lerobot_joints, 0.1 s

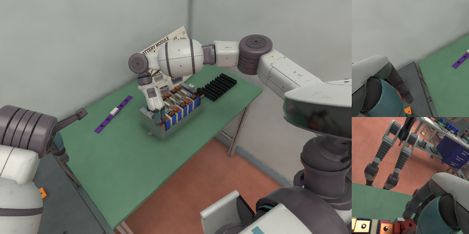R joints 120 9 -99 70 129 -96 -110, 681 108 154, 1 -1 -100, -99 16 -1, 16, tips 21 39 152, 34 76 154, 8 76 153. L joints 152 94 -101 130 73 -88 55, 541 479 347, 1 -1 -100, -93 -35 0, 11, tips 22 -36 153, 23 -81 155, 9 -54 93. Torso joints 435. Base. Camera 101 331 850, 58 -32 -75, -50 -87 -2
{"right_j1.pos": 119.6, "right_j2.pos": 9.2, "right_j3.pos": -98.5, "right_j4.pos": 70.4, "right_j5.pos": 128.7, "right_j6.pos": -96.2, "right_j7.pos": -109.9, "right_grip.pos": 14, "right_thumb_x.pos": 20.8, "right_thumb_y.pos": 39.2, "right_thumb_z.pos": 152.5, "right_index_x.pos": 33.6, "right_index_y.pos": 75.6, "right_index_z.pos": 154.0, "right_middle_x.pos": 8.4, "right_middle_y.pos": 76.3, "right_middle_z.pos": 153.5, "left_j1.pos": 152.0, "left_j2.pos": 93.8, "left_j3.pos": -100.5, "left_j4.pos": 129.9, "left_j5.pos": 73.0, "left_j6.pos": -88.5, "left_j7.pos": 54.6, "left_grip.pos": 9, "left_thumb_x.pos": 21.7, "left_thumb_y.pos": -35.8, "left_thumb_z.pos": 153.5, "left_index_x.pos": 22.9, "left_index_y.pos": -80.5, "left_index_z.pos": 155.5, "left_middle_x.pos": 8.7, "left_middle_y.pos": -54.3, "left_middle_z.pos": 92.7, "t1.pos": 434.9, "forward.pos": 0.0, "left.pos": 0.0, "turn_left.pos": 0.0}

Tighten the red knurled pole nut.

{"right_j1.pos": 118.5, "right_j2.pos": 16.9, "right_j3.pos": -97.5, "right_j4.pos": 78.6, "right_j5.pos": 129.7, "right_j6.pos": -78.1, "right_j7.pos": -85.4, "right_grip.pos": 1, "right_thumb_x.pos": 23.1, "right_thumb_y.pos": 59.7, "right_thumb_z.pos": 146.0, "right_index_x.pos": 31.5, "right_index_y.pos": 64.8, "right_index_z.pos": 150.1, "right_middle_x.pos": 8.5, "right_middle_y.pos": 66.5, "right_middle_z.pos": 149.6, "left_j1.pos": 151.6, "left_j2.pos": 93.9, "left_j3.pos": -100.9, "left_j4.pos": 130.0, "left_j5.pos": 72.6, "left_j6.pos": -88.1, "left_j7.pos": 54.7, "left_grip.pos": 10, "left_thumb_x.pos": 21.8, "left_thumb_y.pos": -35.5, "left_thumb_z.pos": 153.5, "left_index_x.pos": 22.5, "left_index_y.pos": -80.3, "left_index_z.pos": 155.4, "left_middle_x.pos": 8.7, "left_middle_y.pos": -54.3, "left_middle_z.pos": 92.9, "t1.pos": 438.6, "forward.pos": -0.1, "left.pos": 0.0, "turn_left.pos": 0.0}
